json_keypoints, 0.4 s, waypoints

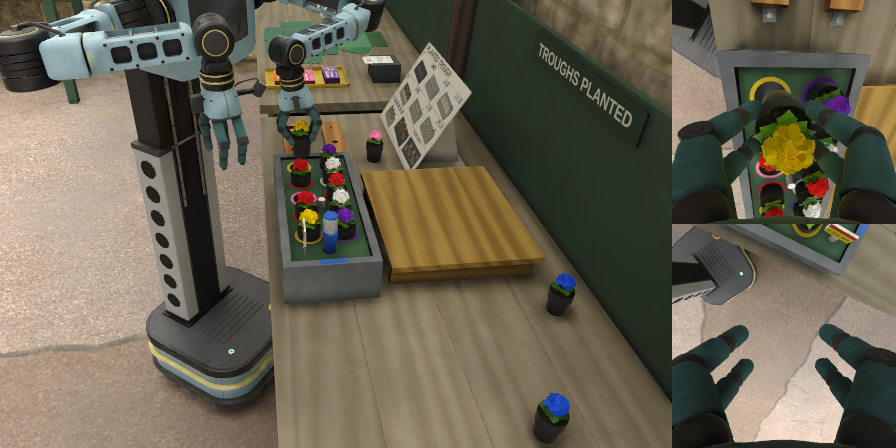R 363 -300 327, 0 0 -100, 87 -48 0, 62, tips 18 -39 131, 19 39 131, -19 39 131, -19 -39 131. L 300 58 191, 10 9 -99, 76 63 14, 35, tips 19 25 131, 19 -26 131, -19 -27 131, -19 26 131. Base. Camera 1039 -1033 862, -40 70 -59, 86 51 2
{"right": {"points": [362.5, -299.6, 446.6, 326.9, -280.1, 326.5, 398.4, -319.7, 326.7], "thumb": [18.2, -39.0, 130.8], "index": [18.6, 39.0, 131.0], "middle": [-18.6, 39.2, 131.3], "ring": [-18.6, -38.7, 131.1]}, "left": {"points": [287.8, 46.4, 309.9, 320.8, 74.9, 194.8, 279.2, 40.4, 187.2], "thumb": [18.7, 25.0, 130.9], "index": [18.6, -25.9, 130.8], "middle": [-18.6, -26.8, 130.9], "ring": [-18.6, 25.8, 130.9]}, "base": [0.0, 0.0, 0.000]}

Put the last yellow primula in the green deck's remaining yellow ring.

{"right": {"points": [362.2, -299.1, 446.9, 326.5, -279.7, 326.8, 398.0, -319.3, 327.0], "thumb": [18.1, -38.8, 130.8], "index": [18.6, 39.5, 130.5], "middle": [-18.6, 39.5, 131.3], "ring": [-18.6, -38.9, 131.1]}, "left": {"points": [283.1, 39.2, 281.8, 311.7, 61.7, 165.7, 280.5, 37.0, 160.2], "thumb": [18.5, 17.2, 129.1], "index": [19.6, -13.1, 127.0], "middle": [-18.6, -13.8, 127.8], "ring": [-17.6, 13.7, 127.8]}, "base": [-0.1, 0.0, 0.000]}
